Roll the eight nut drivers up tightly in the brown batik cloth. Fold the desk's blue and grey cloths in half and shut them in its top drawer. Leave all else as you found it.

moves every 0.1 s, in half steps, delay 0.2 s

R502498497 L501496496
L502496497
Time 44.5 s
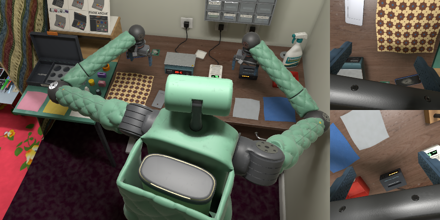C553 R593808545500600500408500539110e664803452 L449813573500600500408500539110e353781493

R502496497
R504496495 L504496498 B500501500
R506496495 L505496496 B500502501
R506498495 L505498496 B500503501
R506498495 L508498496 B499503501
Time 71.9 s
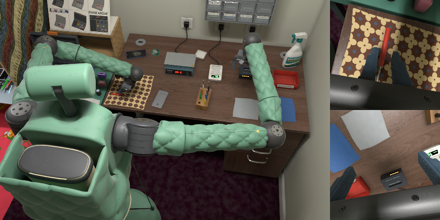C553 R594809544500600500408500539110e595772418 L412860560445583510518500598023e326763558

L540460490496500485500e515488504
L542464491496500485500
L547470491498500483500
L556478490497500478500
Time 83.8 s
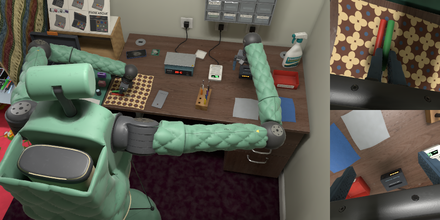C553 R594809544500600500408500539110e595772418 L410867564459591508518500598011e316768556

hold
hold
hold
hold
hold
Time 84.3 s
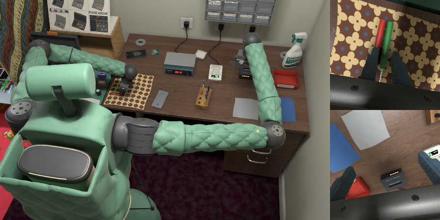C553 R594809544500600500408500539110e595772418 L410867564459591508518500598023e316768556

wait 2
L497496498
L497492498
L498486499
L500484497
L500482497
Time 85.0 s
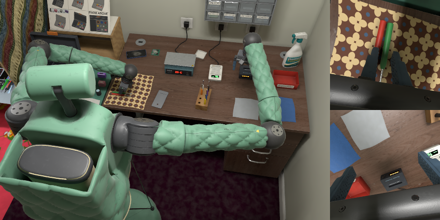C553 R594809544500600500408500539110e595772418 L410866564459591508518500598023e316767556

L501476498
L503468500
L504466498
L502470497
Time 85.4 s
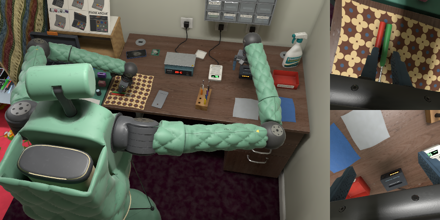C553 R594809544500600500408500539110e595772418 L411860564459591508518500598023e315765556

L502480497
hold
hold
hold
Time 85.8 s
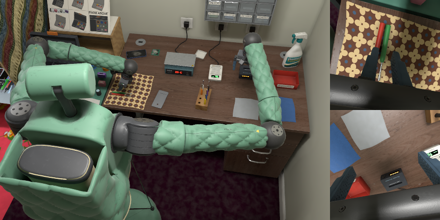C553 R594809544500600500408500539110e595772418 L412857564459591508518500598023e315763556

L514482495499500494500
L532466491498500489500
L540458490496500485500e512492504
L540460490496500485500e512492504
L542464491498500483500e515496504
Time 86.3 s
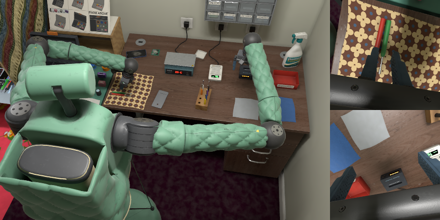C553 R594809544500600500408500539110e595772418 L416853563464593507518500598023e316762557

L544470491498500483500
L552478492497500480500
L559486492495500476500
L562494492495500474500
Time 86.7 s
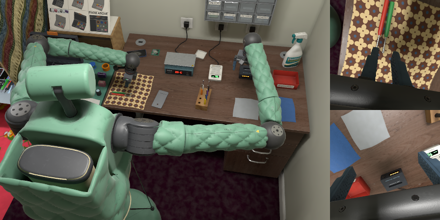C553 R594809544500600500408500539110e595772418 L428845561478597504518500598023e317761557

L563496493495500474500
L566498492495500474500
L569496492496500472500e524530498
L569496492496500472500e524528498
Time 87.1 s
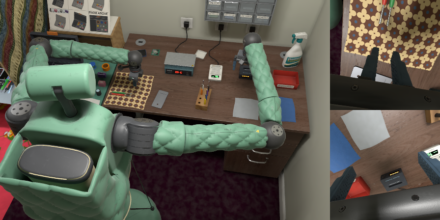C553 R594809544500600500408500539110e595772418 L443845560497600500518500598023e320767557

L566498492495500474500
L565498494495500474500
L566496492496500472500
L566496492496500472500
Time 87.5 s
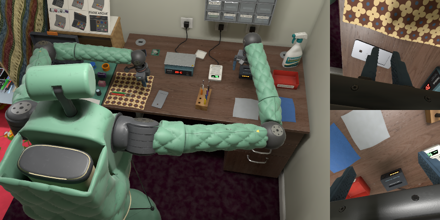C553 R594809544500600500408500539110e595772418 L456845559514599497518501598023e323773556

L564498491495500474500
L564496491495500474500e530538493
L567496491495500474500e530538493
L569496492496500472500e534542491
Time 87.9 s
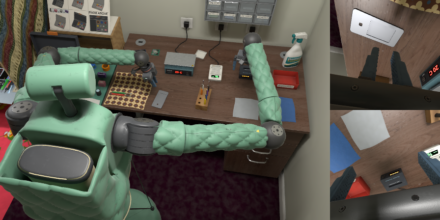C553 R594809544500600500408500539110e595772418 L471845557534594493519501598023e327782554

L564496491498500473500
L565494494497500475500
L567496491495500474500
L564496491495500474500
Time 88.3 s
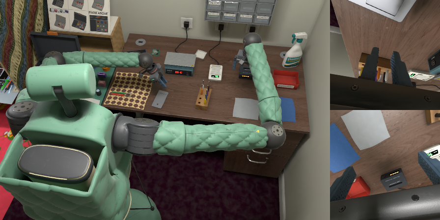C553 R594809544500600500408500539110e595772418 L487844556552585490519500598023e333790552

L566496492496500472500
L565498494496500472500
L566496492495500474500e544548478
L564498491495500474500e545546477
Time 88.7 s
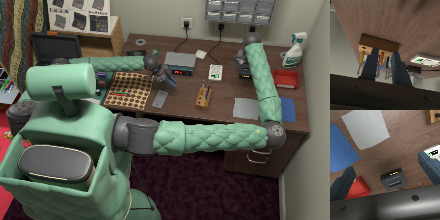C553 R594809544500600500408500539110e595772418 L502844555567573487519500598023e340801548

L556500492497498475500e542548474
L549506492498498483500e546538479
L540510493
L537514491
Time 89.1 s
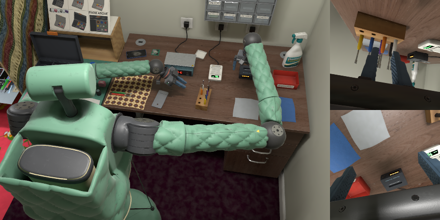C553 R594809544500600500408500539110e595772418 L516845553580559485519500598023e347809544

L532518491
L529518492
L529516492
L529514492
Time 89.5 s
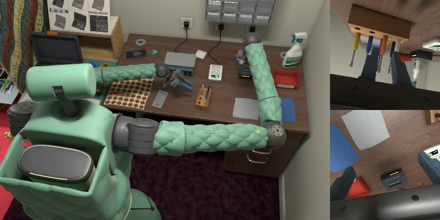C553 R594809544500600500408500539110e595772418 L524850552580558485519500598023e355812542

L526514492
L523512493
L519508495
L516506495
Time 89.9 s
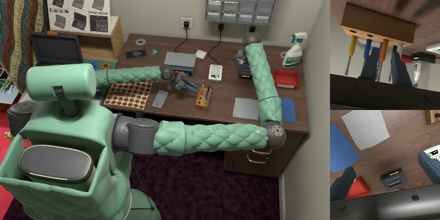C553 R594809544500600500408500539110e595772418 L532854550580558485519500598023e362814540

L515504494e532500494
L514502495
L514502495
L515504494
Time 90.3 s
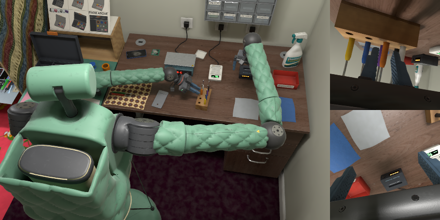C553 R594809544500600500408500539110e595772418 L535855550580558485519500598023e366814539

L514502495
L507500498
hold
L497496498
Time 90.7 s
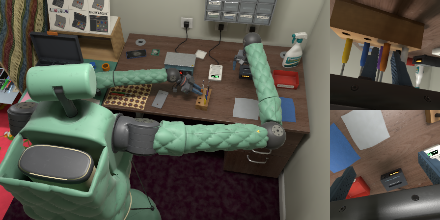C553 R594809544500600500408500539110e595772418 L539857549580558485519500598023e369814538

hold
L497496498500500500477
hold
hold
L498496499
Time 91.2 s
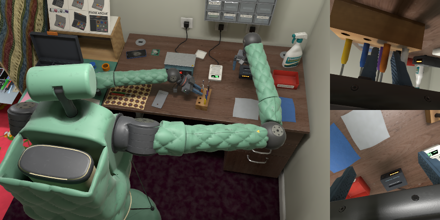C553 R594809544500600500408500539110e595772418 L539857549580558485519500598012e369814538

hold
hold
L497484498
L497472498
L498468499
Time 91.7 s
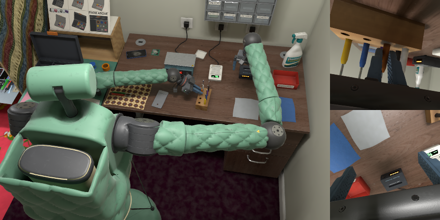C553 R594809544500600500408500539110e595772418 L539857549580558485519500598011e369814538

L498470499
L497470498
L497468498
L494468498
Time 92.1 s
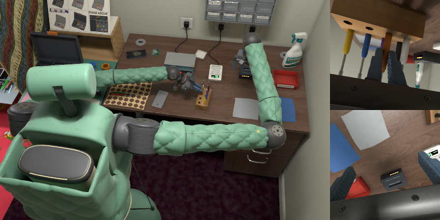C553 R594809544500600500408500539110e595772418 L539851549580558485518500598011e369811540

L490468500e504484508
L483470502
L476472502
L466474502
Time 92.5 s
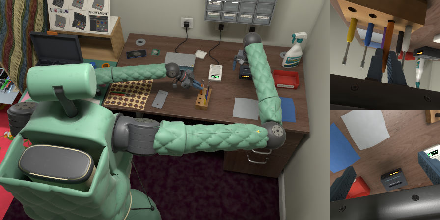C553 R594809544500600500408500539110e595772418 L537844550580558485518500598011e366808542

L456478505502500501500
L447486507503500510500
L438494508504502518500
L434498508503502522500
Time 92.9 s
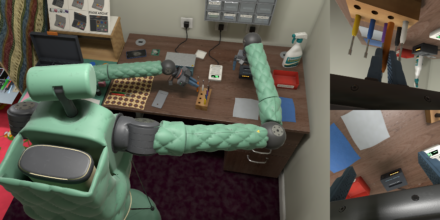C553 R594809544500600500408500539110e595772418 L529840551579559485518500598011e358805545

L428502508505500524500e473458522
L427506507505500524500
L427504507505500524500
L427504507503500525500
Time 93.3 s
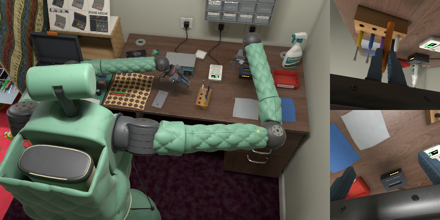C553 R594809544500600500408500539110e595772418 L515841553569572488519499598011e349797550

L427502510503500525500
L428504508505502524500e482462514
L427504507505500524500
L427502507505500524500
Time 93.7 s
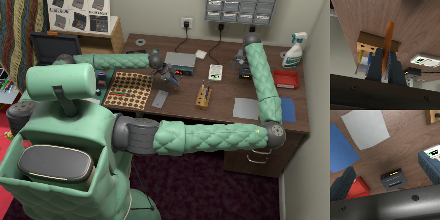C553 R594809544500600500408500539110e595772418 L499843555554583490518500598011e342788553

L427504510505500524500
L427504510503500525500
L426504509503500525500
L427504507505500524500e488468509
